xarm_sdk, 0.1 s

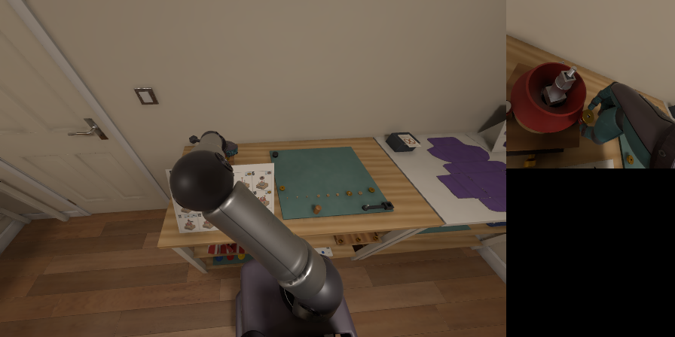R 604 234 157, 1 0 -100, 93 -37 0, 19, tips 16 24 124, 15 70 125, 7 45 71, -10 41 63, -22 40 57. Base. Camera 19 150 759, 65 -5 -76, -8 -100 0
arm.set_servo_cartesian([603.9, 233.8, 157.3, 179.8, -0.4, 68.1])
arm.set_gripper_position(165)
arm.move_thumb(15.9, 23.7, 123.9)
arm.move_index(15.0, 70.1, 125.3)
arm.move_middle(6.6, 44.5, 71.0)
arm.move_ring(-10.0, 40.8, 63.1)
arm.move_little(-21.7, 40.5, 56.8)
base.move(0.0, 0.0, 0.0)

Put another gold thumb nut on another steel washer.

arm.set_servo_cartesian([603.8, 232.0, 160.3, 179.9, -0.4, 68.0])
arm.set_gripper_position(195)
arm.move_thumb(14.9, 19.6, 123.9)
arm.move_index(15.0, 74.1, 125.3)
arm.move_middle(5.8, 44.0, 73.2)
arm.move_ring(-10.1, 40.9, 64.3)
arm.move_little(-20.9, 38.9, 59.2)
base.move(0.1, -0.1, 0.0)
